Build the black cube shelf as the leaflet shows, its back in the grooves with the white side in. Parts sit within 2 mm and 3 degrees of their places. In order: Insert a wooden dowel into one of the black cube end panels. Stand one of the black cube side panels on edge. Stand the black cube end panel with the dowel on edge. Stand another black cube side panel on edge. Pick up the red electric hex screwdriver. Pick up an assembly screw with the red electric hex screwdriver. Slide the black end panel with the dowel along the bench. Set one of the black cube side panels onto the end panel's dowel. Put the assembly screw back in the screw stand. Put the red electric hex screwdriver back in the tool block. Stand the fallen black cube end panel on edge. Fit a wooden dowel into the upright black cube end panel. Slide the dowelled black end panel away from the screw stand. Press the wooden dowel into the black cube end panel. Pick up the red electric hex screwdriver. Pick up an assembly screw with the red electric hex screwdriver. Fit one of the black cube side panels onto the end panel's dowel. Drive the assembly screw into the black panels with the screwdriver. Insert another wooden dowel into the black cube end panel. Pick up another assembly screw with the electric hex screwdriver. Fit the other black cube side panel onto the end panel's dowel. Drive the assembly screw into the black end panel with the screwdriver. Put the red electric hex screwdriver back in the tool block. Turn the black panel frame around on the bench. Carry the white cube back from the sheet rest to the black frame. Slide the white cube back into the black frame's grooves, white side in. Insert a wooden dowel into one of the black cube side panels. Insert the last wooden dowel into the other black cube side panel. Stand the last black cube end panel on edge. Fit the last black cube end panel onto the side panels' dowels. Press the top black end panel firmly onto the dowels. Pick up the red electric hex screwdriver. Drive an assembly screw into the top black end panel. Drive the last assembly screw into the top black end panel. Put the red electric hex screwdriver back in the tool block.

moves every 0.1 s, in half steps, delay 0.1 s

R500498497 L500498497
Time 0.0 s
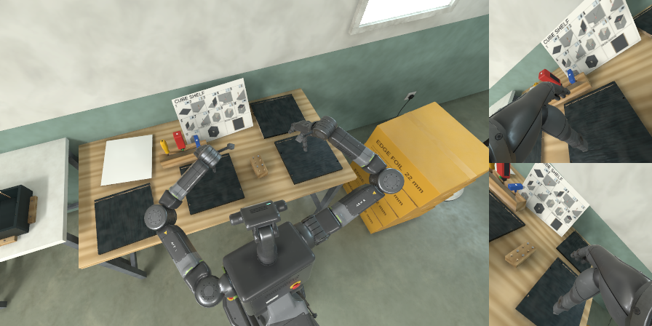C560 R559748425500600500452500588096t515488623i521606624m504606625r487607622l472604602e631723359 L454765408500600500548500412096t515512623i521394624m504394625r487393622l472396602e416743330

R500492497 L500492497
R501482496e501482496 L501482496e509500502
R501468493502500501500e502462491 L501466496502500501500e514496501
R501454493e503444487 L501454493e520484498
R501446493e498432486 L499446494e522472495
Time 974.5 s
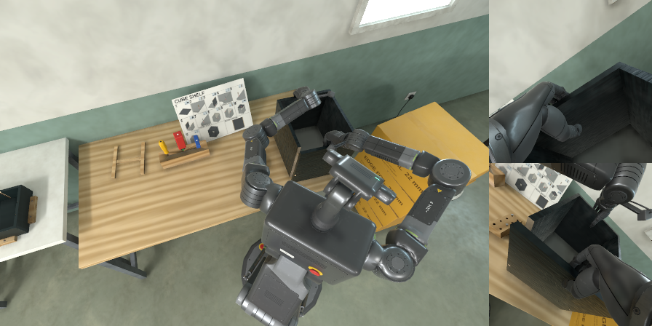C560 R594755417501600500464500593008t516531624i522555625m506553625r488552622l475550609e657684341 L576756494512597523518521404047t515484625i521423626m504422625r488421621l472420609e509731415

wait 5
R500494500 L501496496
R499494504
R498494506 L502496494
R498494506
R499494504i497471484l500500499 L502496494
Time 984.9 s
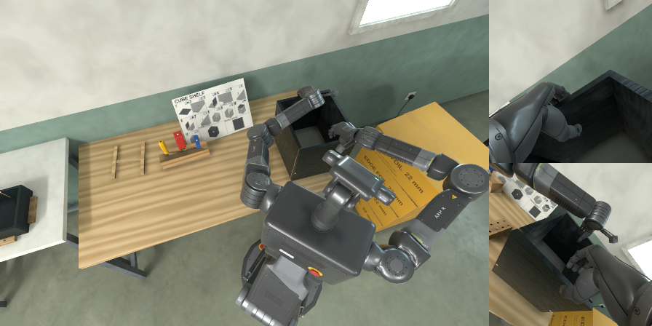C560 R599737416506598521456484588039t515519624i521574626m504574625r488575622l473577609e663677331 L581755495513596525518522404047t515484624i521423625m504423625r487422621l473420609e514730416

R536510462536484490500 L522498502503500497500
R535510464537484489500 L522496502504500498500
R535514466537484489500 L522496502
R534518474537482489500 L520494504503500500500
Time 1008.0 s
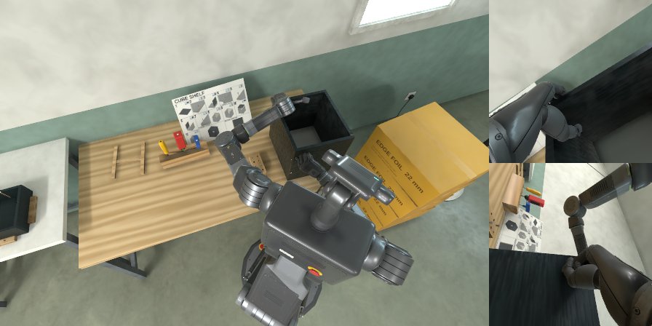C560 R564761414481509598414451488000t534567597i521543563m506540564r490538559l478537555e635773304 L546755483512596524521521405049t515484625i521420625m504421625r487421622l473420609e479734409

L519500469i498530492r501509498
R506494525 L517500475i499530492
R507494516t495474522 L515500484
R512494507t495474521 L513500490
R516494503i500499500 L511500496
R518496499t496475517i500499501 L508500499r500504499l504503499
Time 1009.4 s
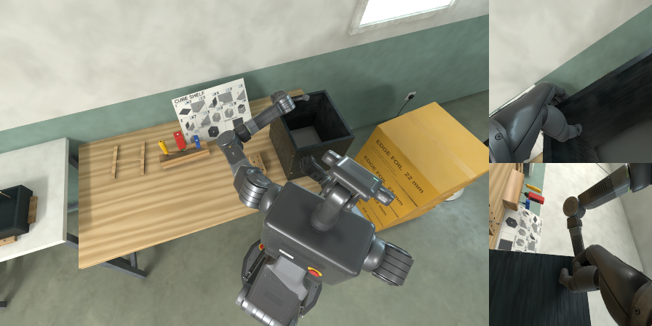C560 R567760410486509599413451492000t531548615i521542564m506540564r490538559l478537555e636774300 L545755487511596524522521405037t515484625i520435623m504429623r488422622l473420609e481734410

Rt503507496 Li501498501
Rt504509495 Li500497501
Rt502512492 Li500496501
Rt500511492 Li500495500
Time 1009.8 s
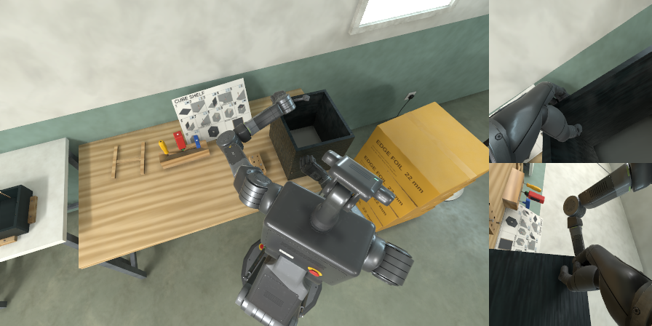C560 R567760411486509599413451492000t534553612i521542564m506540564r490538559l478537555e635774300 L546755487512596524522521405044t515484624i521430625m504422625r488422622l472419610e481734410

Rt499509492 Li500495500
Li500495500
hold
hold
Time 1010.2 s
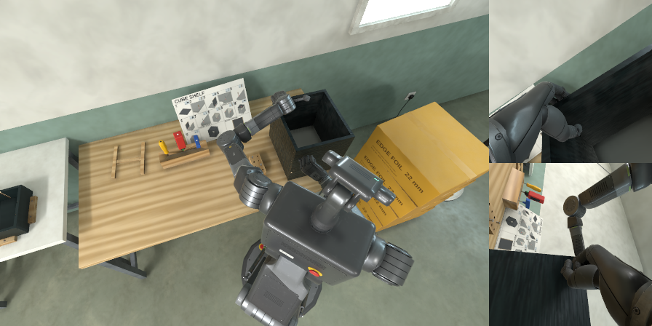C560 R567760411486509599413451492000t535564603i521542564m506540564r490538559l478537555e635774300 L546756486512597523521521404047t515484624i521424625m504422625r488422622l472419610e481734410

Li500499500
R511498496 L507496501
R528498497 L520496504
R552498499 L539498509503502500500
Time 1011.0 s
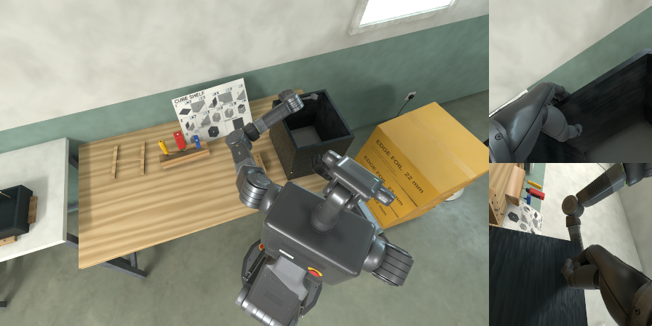C560 R579760412486509599413451492000t535565602i521542564m506540564r490538559l478537555e641772297 L556755490513596525521522405048t515484624i521422625m504422625r488422622l472419610e490735412

R588498525 L572496519505502497500
R588496525 L572496519
R589496523500502500500 L570498518504502498500e566486507
R591498524 L573496518505500497500e569484507
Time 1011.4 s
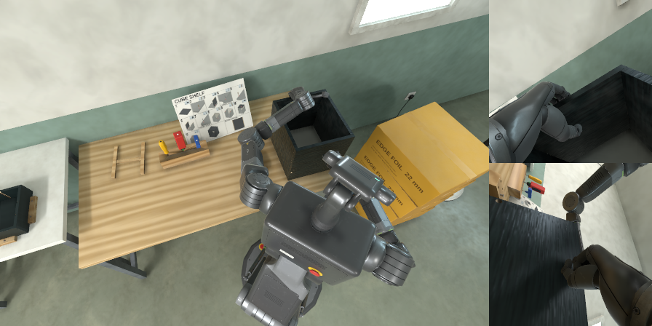C560 R598760417486509599413451492000t535565602i521542564m506540564r490538559l478537555e647769298 L572756495514595527520523405048t515484624i521422625m504422625r488422622l472419610e504735414

R588498525 L573496518505500497500
R587498526 L571498517504502498500
R583496528 L569494517504502498500
R571498529 L561496513
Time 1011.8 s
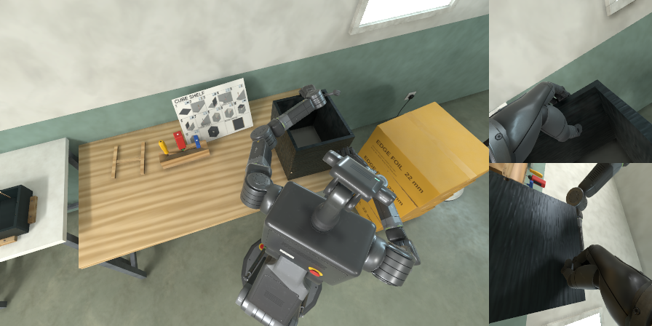C560 R616760423487509599413451493000t535565602i521542564m506540564r490538559l478537555e651765301 L586755499516594529520526405048t515484624i521422625m504422625r488422622l472419610e518731415

R556496530 L552496509504500498500
R541496528 L540496504504500498500
R529498521 L529496503
R519498515 L519496502
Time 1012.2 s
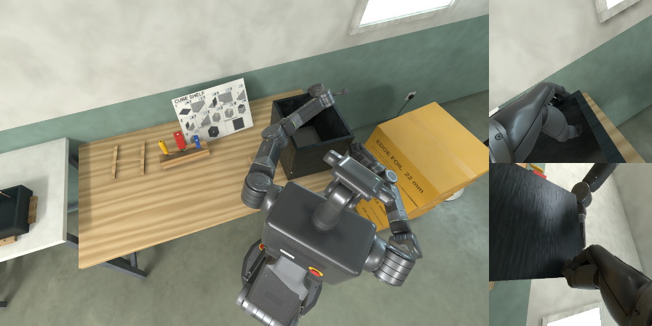C560 R626760429487509599413451493000t535565602i521542564m506540564r490538559l478537555e653762306 L596755501517594531520527406048t515484624i521422625m504422625r488422622l472419610e529728414

L508498499
hold
hold
hold
hold
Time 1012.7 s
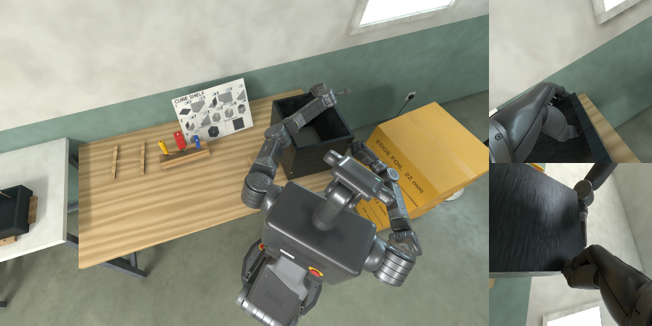C560 R628760430487509599413451493000t535565602i521542564m506540564r490538559l478537555e653761309 L598755501517594531520528406048t515484624i521422625m504422625r488422622l472419610e532727413

hold
hold
L498498499
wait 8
R499498502 L499498494
R497498503 L500498490
R497496507 L500498487
R494498511 L500496487
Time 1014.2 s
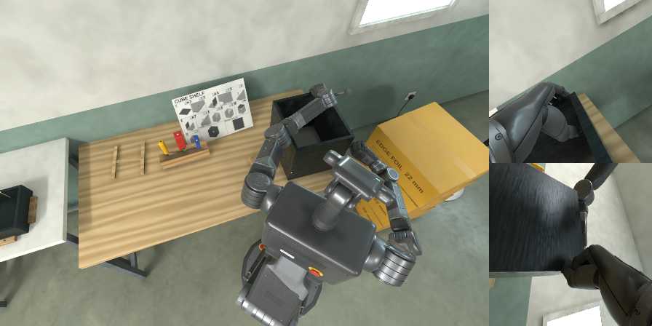C560 R628760431487509599413451493000t535565602i521542564m506540564r490538559l478537555e653761309 L598755501517593531520528406048t515484624i521422625m504422625r488422622l472419610e532727413

R496498512 L502498488
R493498512 L502498488
R492496514 L502498488
R489494514 L503498487i500503500l500503500
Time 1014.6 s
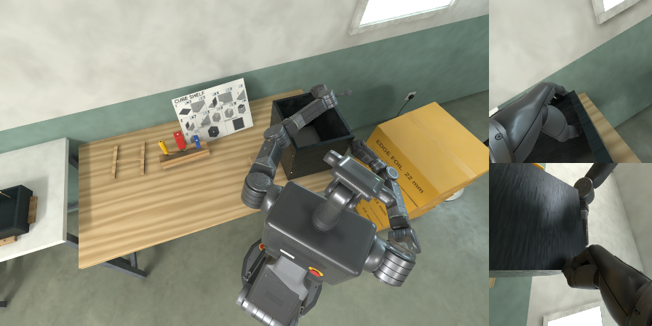C560 R628760432487509599413451493000t534566599i521542563m506540564r490538559l478537555e652760311 L598755499517594531520528406050t515484624i521419625m504421625r488422622l472417609e531728413

R489494517t500499504 L505498484501500498500i500505500
R488494518 L507498482m500502500l500505500
R485494521t500498505 L509498479i499508500m500503500
R484492523t500498506 L512496476i499510500m500504500r499501500l500506501
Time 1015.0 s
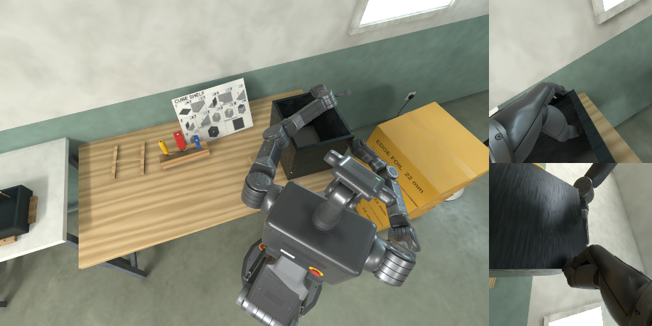C560 R628760433486509599413451492000t534567597i521542563m506540564r490538559l478537555e652760312 L597755499517594531519527406052t515484624i521416625m504419625r488420622l472416608e530729413

R483492525502504501500t500497507 L513496474i500511500m500505499r499502499l500507501
R481492526t500497508 L515498471i500513500m500506499
Rt500496509 Li501515500m500507499l501508502
Rt500495510 Li501517500m501508499r501503500l501508502
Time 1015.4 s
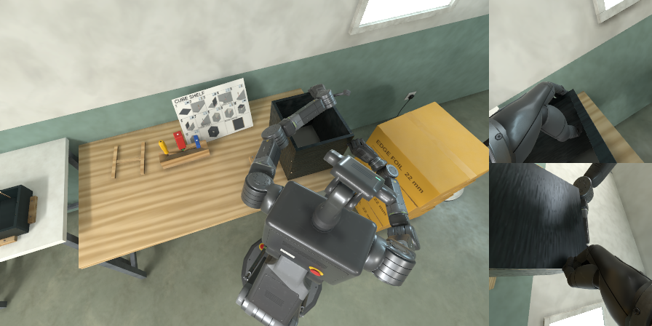C560 R628760435485509598413451492000t534568596i521542563m506540564r490538559l478537555e652759314 L596755499517594530520527406054t515484624i520414625m503418626r487419622l472415608e529729413

Rt500494511 L523498472503500500500i501519499m501509499r501504500l502510502
Rt500494512 Li500520499m501510498l502512502
Rt500493513 Li500521498r500504499l502512501
Rt500492514 Li500521498m501510498r500504499l501512501
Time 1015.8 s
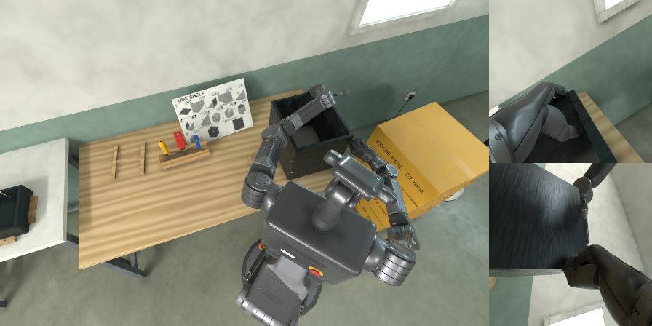C560 R628760434484509598413451491000t534568596i521542563m506540564r490538559l478537555e652759314 L596755499518594529520526405053t515484624i521416626m504419626r487420622l472416609e529729413

Rt500491515i500500499 Li500522498m501510498l501512501
Rt500489516 Li500522498m501511498l501511501
Rt500488516 Li500523497m500511497r501504500l502511501
Rt500487516 Li500524497
Rt500487516 Li500524496
R483492527t499486517 Li500525496m501511497
L526500467
R482492529t500485517 Li500526495m501511497
Lr500503499
R483490530t500484517 Li500527495
Rt500483517 Lm500512497
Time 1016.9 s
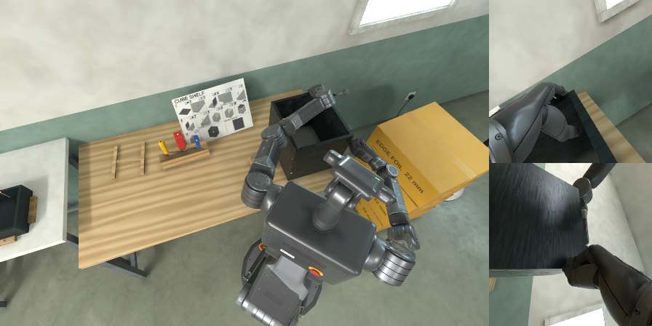C560 R628761434484509598413451490000t534569598i521543563m506540564r490538559l478537555e652759314 L595755499517594530520526406050t515484625i521418625m504420625r488422622l472420609e529729413

Rt500483518 Li500528495
R482492529t499482518 Li500528494r500502500
Rt499481518 Li500529494l501509501
hold
Rt500481519 Li500530494
Rt500480519 Li500530493m501512497
Li499531493
Ri500499500
Rt500479519 Lr501501499
Li500532492m501512496
Ll502508501
Rt500478519 Lr500501500
R488492521 L530500473
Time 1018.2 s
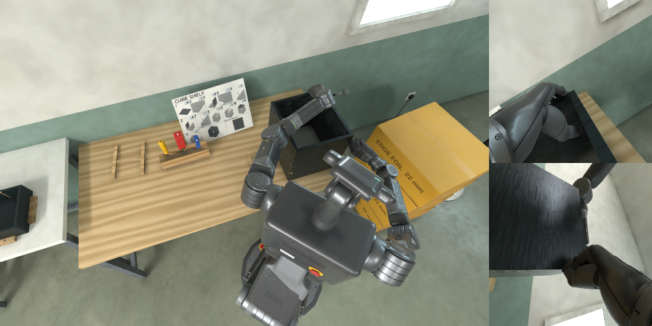C560 R627760434484510598413451490000t534567598i521543563m506540564r490538559l478537555e652759314 L595755499517594530521527406049t515484625i521419625m504421625r488422621l472420609e529729413

R490492512 L529500480
R495494503 L526500487m500512497
R500494497t501480517 L522500492r499499500
R505496491 L518500497m500508497l501504500
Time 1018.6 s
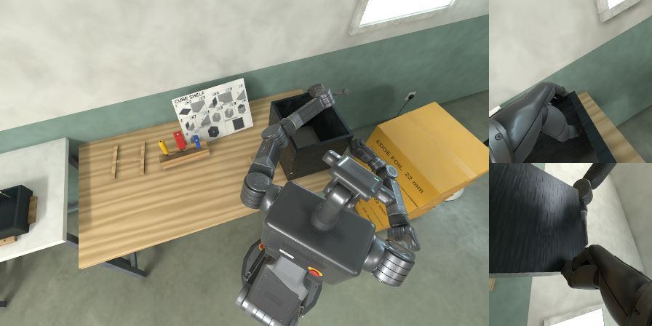C560 R627760433484509598413451491000t533563603i521542563m506540564r490538559l478537555e652759313 L595755500517594531521527406045t515484625i522424625m505426625r488422621l473425610e530728413

R509498489t501482514 L516500500m500506498
R512500489t501485510 L514500501i499523493m500503499l500496500
R509498489i500500501 L511500499i499519494m499500500l499493499
L511500496i499515495m499494502l499493499
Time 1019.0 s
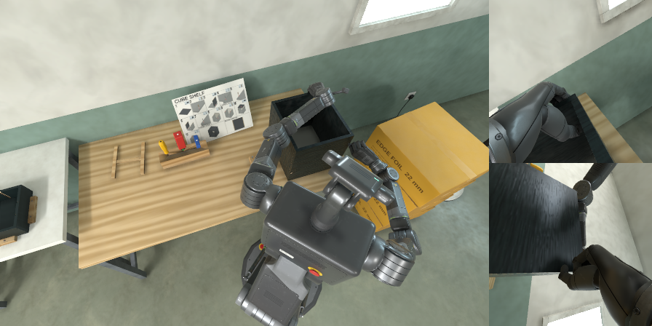C560 R628760430486509599413451492000t534552613i521542563m506540564r490538559l478537555e653760309 L596755503517593531521528406037t515484625i521433624m504431623r487421621l474425610e531727413

R501498496t501498501 Li499511497m500492502
Rt501499500 Li499507498m500493502
Rt501503499 Li500504499m500496501
Rt501505498 Li500502500
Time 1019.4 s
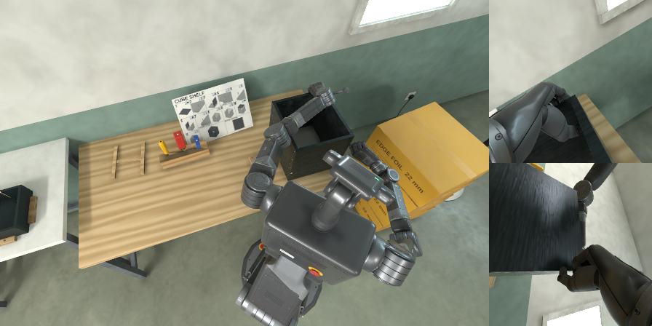C560 R629760430487509599413451493000t535548614i521542564m506540564r490538559l478537555e653761308 L596755503517593531520528406040t515484625i520435623m504424625r487421621l473420609e532727413

Rt501506496 Li500500501
Rt501508495 Li500498501
Rt499511492 Li500497501
Rt499511492 Li501496500
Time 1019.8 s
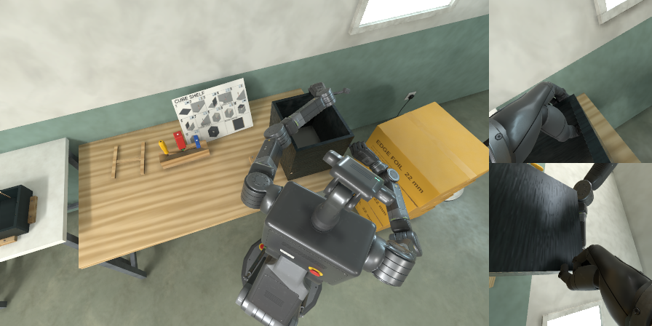C560 R629760430487509599413451493000t536556610i521542564m506540564r490538559l478537555e653761308 L597755502518593531520528406043t515484624i520431625m504422625r487421621l473420609e532727413

Rt499508493 L500496497i501495500
Li500494500
R502498491 L498494499i500494501
R508498471 L497488500
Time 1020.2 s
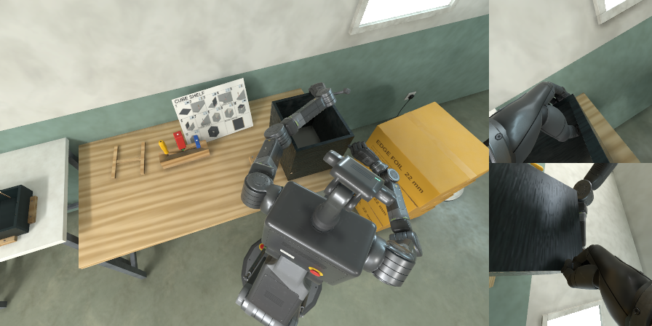C560 R629760430487509599413451493000t535565602i521542564m506540564r490538559l478537555e653761308 L597755502518593531520528406046t515484624i521425625m504422625r487421621l473420609e532727413

R513488446500504497500 L496480502
R512460430500512490500 L496470502
R504430428501520480500 L497462503
R495410439500526474500 L499460502
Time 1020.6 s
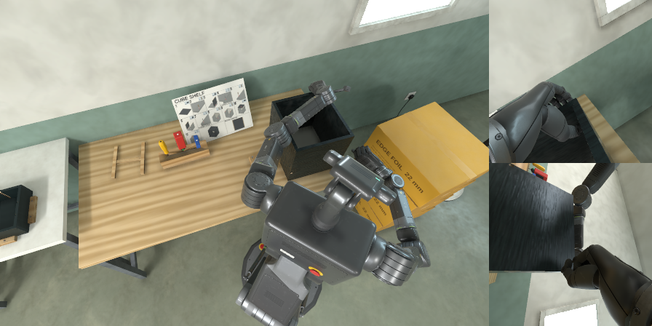C560 R631755420493509599411454498000t535565602i521542564m506540564r490538559l478537555e657761299 L597752503518593531520528406047t515484624i521422626m504422625r487421621l473420609e532726414

R486406453499528473500 L497462500
R482410475500526477500 L498466499
R478416490502524478500 L497470500
R475424508501522480500 L498470499e501480506
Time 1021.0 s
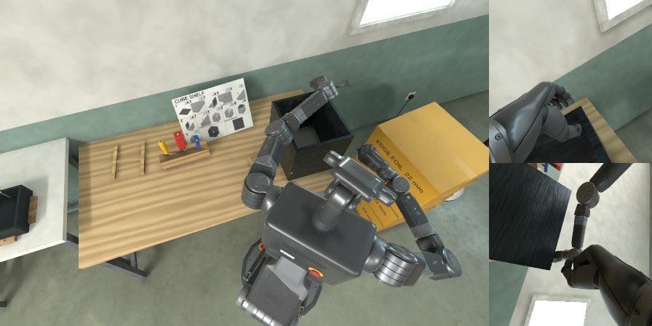C560 R630739412512509599406470514000t535565602i521542564m506540564r490538559l478537555e670748288 L597745503518593531520528406047t515484624i521422626m504422625r487421621l473420609e533722414

R473428524501522480500e548366565 L498470499
R469432542499522482500e525382584 L497468497
R459432560498522480500e502398602 L496468499
R455428574499524479500e483394620 L496464499
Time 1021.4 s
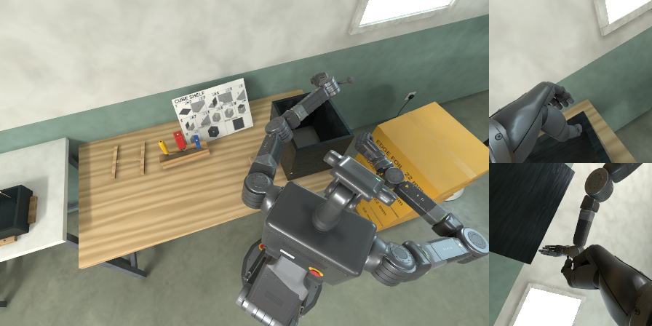C560 R625725418527506596406481528000t535565602i521542564m506540564r490538559l478537555e680724299 L597740503518593531520528406047t515484624i521422626m504422625r487421621l473420609e533719415

R451424584499524479500e465396626 L498462499
R448424584499524479500 L498464499
R455434572499520482500 L498464499
R464448554498516486500 L498472496
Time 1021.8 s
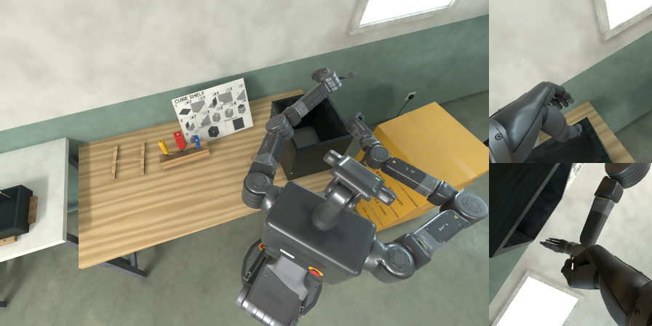C560 R617711434543502590410495543000t535565602i521542564m506540564r490538559l478537555e674705322 L597733504518593531520528406047t515484624i521422626m504422625r487421621l473420609e533716416

R482470529499510492500 L498482496
R492482509
R498496499
hold
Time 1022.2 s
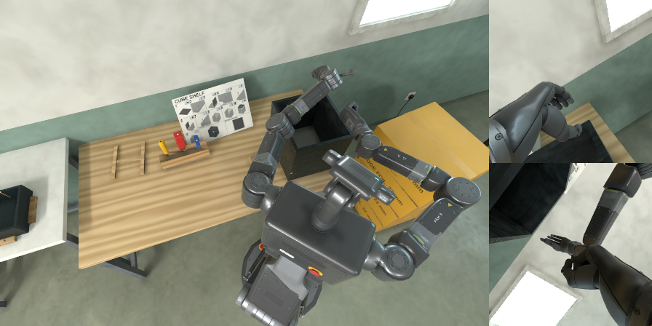C560 R613706439548500588412500548000t535565602i521542564m506540564r490538559l478537555e667696332 L596730504518593531520527406047t515484624i521422626m504422625r487421621l473420609e533714416

R500498497
Rt499500500i500498501
Rt498491508i499493519m500499508r500499503
Rt495468522i500507548m499506535r500497522l502495508
Rt491442522i502543559m499531554r498517552l501502534
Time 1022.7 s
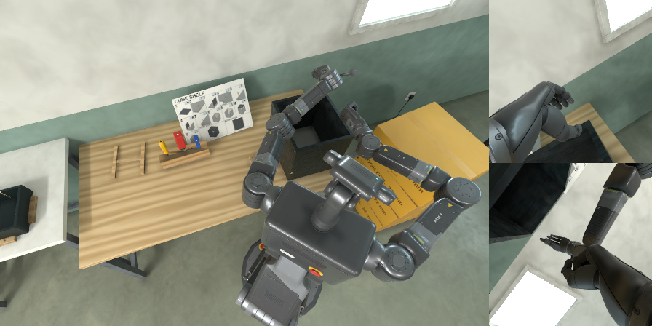C560 R613706439548500588412500548000t534562605i520538569m506539566r490537559l478537555e667697332 L597730504518593531520528406047t515484624i521422626m504422625r487421621l473420609e534714416

Rt486440511i504565541m499564548r497559557l497532552
Rt486456499i500553510m499558524r498571535l490563538
Rt489477496m499532505l493559512
Ri498510497m500512499l498536494
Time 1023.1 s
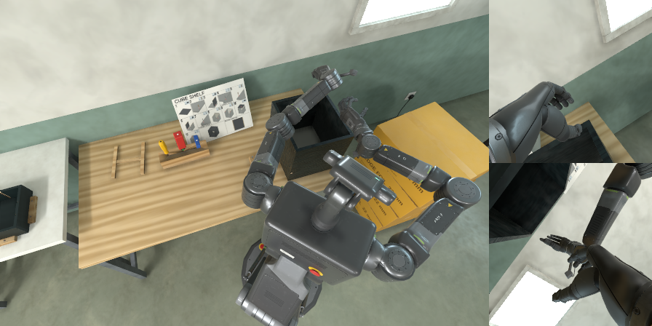C560 R613706439548500588412500548083t521497626i523595627m504594626r487587624l473567610e667697332 L597730504518593531520528406047t515484624i521422626m504422625r487421621l473420609e534714416

Rr500505499l501514494
Rl501507497
B500501502
B499505508
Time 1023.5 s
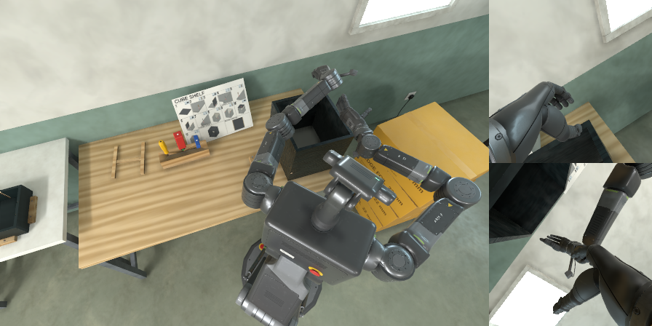C560 R613706439548500588412500548096t515488623i521605624m504606625r488606622l472604603e667697332 L597730504518593531520528406047t515484624i521422626m504422625r487421621l473420609e533714416

B498512518
B496519530
B495526541
B493533551
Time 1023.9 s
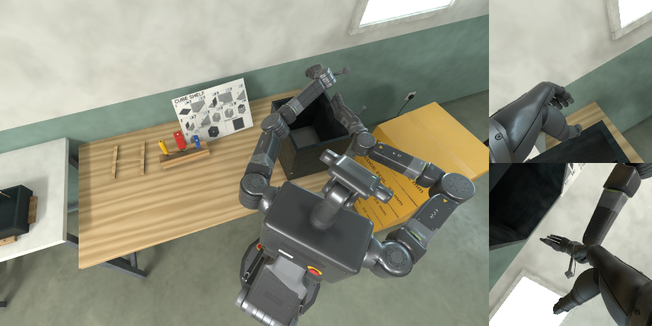C560 R605706443544500590410499544096t515487623i521605624m504606625r488606622l472603603e662697338 L585730506516593532524528407047t515484624i521422626m504422625r487421621l473420609e525714416

B492538559
B491542567
B490546574
B488549578
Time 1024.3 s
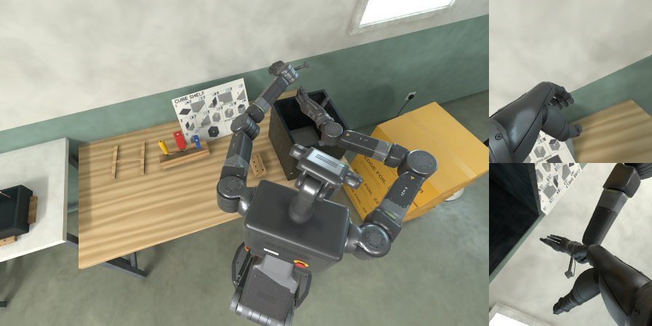C560 R566706455529500596404500529096t515487623i521605624m504606625r488606622l472603603e641696360 L536730514511593534539527412047t515484624i521422626m504422625r487421621l473420609e492714415

B487552581
B487552583
B488553584
B488551582
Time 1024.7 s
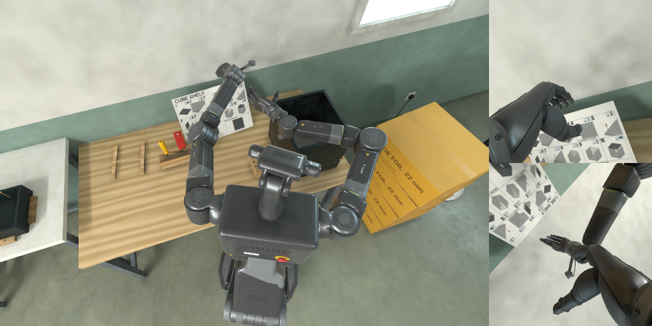C560 R511706459506500600400500506096t515487623i521605624m504606625r488606622l472603603e606697385 L468730510503593536558528423047t515484624i521422626m504422625r487421621l473420609e448714403

B488550579
B489546574
B490543568
B492538560
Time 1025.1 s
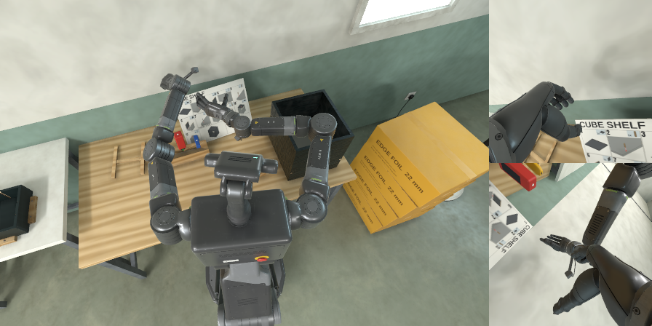C560 R457706451483500599401500483096t515487623i521605624m504606625r488606622l472603603e567697400 L403730491495593535574527439047t515484624i521422626m504422625r487421621l473420609e409714383

B493533552
B494526542
B496520531
B498513520
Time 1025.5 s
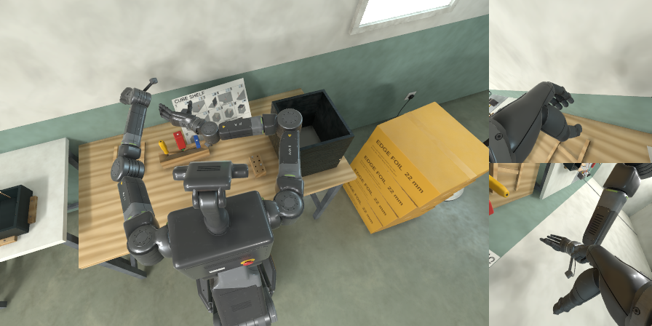C560 R422706438468500595405500468096t515487623i521605624m504606625r488606622l472603603e539697405 L363730469490593534583527451047t515484624i521422626m504422625r487421621l473420609e386714364

B499506510
hold
hold
hold
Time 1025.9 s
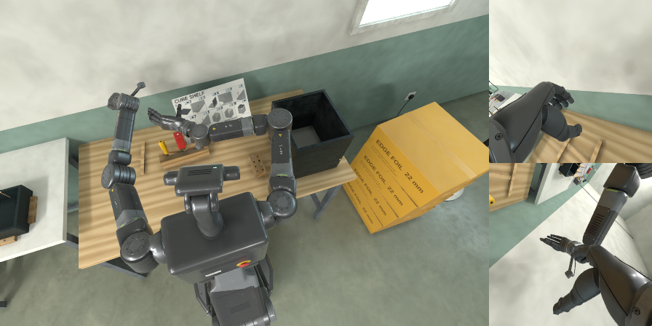C560 R414706435465500594406500465096t515487623i521605624m504606625r488606622l472603603e532697406 L354730463488593534584527454047t515484624i521422626m504422625r487421621l473420609e381714359

hold
hold
hold
hold
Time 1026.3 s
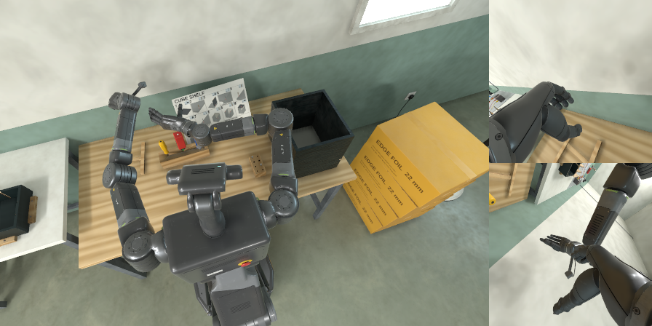C560 R415706435464500593407500464096t515487623i521605624m504606625r488606622l472603603e532697406 L355730464488593534584528454047t515484624i521422626m504422625r487421621l473420609e381714359

hold
hold
hold
hold
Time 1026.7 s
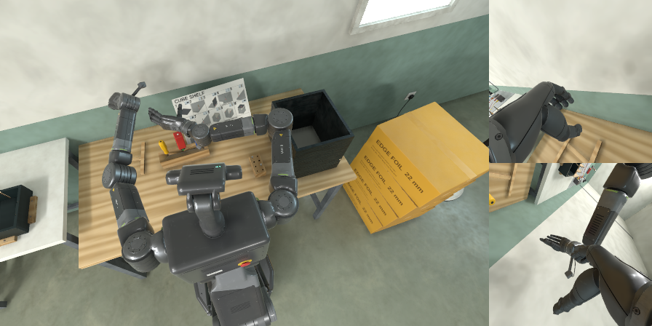C560 R415706435464500593407500464096t515487623i521605624m504606625r488606622l472603603e532697406 L355730464488593534584528454047t515484624i521422626m504422625r487421621l473420609e381714359

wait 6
R503520497t500507501i500496501m500498500r500498500l500498501
R503546497t500510501i500491501m500492500r500493500l500496502
R503580497t500509501i500491501m500489500r500490500l500495502
R503596497m500495500r500495500l500497501
